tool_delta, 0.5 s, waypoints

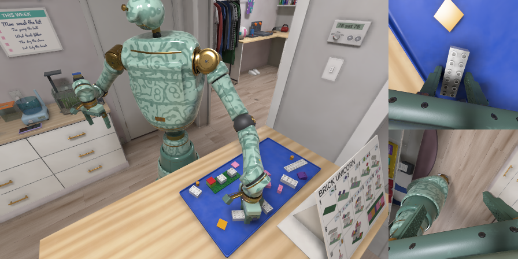R -538 538 796, 1 100 3, -95 0 32, 110. L 173 662 347, 0 100 0, -2 0 100, 45. Base. Camera 686, -2 60 80, 100 3 0

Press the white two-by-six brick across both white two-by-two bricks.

R500500500 L500501488500499499455 B500500500
